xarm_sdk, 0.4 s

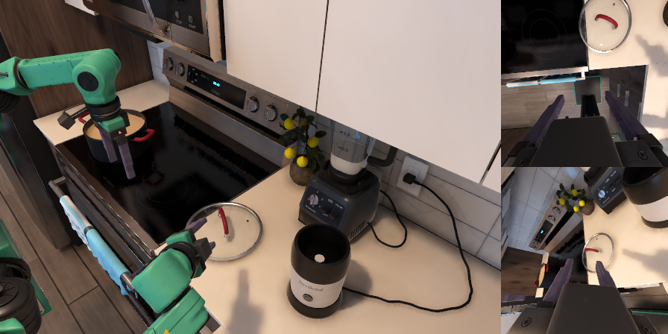R 431 -261 246, 71 50 -50, -13 -60 -79, 44. L 391 12 305, 0 0 -100, 0 -100 0, 80. Camera 151 -705 824, 54 58 -61, 73 -69 -1
right.set_servo_cartesian([430.6, -260.7, 246.0, -122.4, -21.0, -41.9])
right.set_gripper_position(467)
left.set_servo_cartesian([391.1, 11.9, 304.5, -179.9, 0.1, 0.1])
left.set_gripper_position(850)

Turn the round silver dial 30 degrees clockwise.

right.set_servo_cartesian([512.3, -267.0, 210.0, -110.4, -11.4, -53.4])
left.set_servo_cartesian([390.9, 12.2, 304.5, -180.0, 0.1, 0.1])
